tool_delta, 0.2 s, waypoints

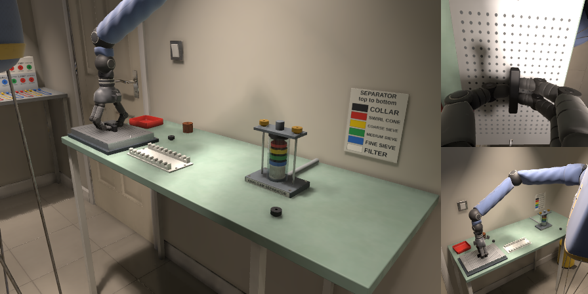R -453 373 1339, -1 100 -3, -70 -3 -71, 10, tips 0 -18 158, 15 15 160, -15 15 160. Base. Camera 1267, 0 32 95, 100 0 0

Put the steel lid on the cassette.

R500500503500500500490t500506497i500494497m500495497
